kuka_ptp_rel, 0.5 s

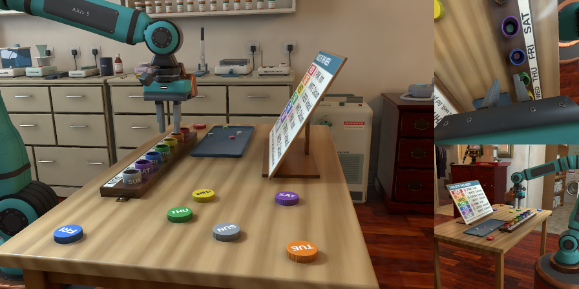R joints 8 -17 125 -1 71 -78, 465 -57 865, 0 -1 -100, -94 34 0, 30. Camera 489 -1068 1091, 9 96 -26, 99 -10 -3

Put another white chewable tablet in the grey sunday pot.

PTP_REL {A1 -11.33, A2 7.01, A3 -6.73, A4 -0.01, A5 -0.31, A6 11.33}
